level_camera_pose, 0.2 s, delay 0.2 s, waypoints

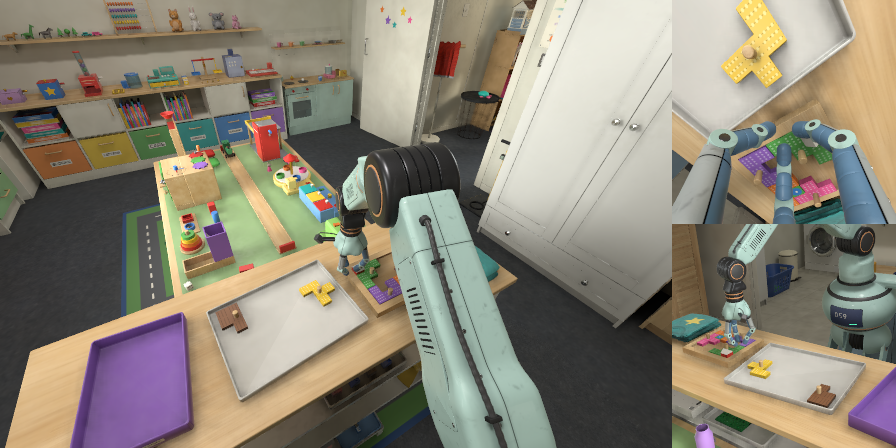R 42 663 608, 0 100 1, 54 -1 84, 22, tips 0 -19 147, 17 10 147, -16 9 146. Base. Camera 750, 0 63 78, 100 0 0
R510666402500600501554499584022t500500500i500500500m500500500 B500500500

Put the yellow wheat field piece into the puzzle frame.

R497668397500600501557499582022 B499500500
